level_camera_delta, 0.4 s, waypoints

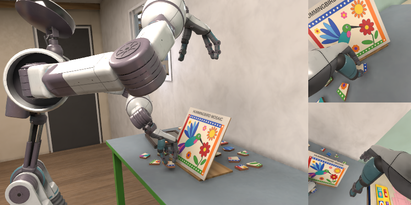R 179 -9 1054, 0 100 0, 97 0 24, 119, tips 21 -14 152, 30 130 154, 6 130 155. L 42 486 1197, 3 99 -11, -94 -1 -33, 7, tips 21 -41 153, 23 -83 155, 9 -54 82. Base. Camera 538, -1 16 99, 100 6 0

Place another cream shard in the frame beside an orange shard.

R500500500 L500494500500500500493t502481493i503519495m500498496 B500500500
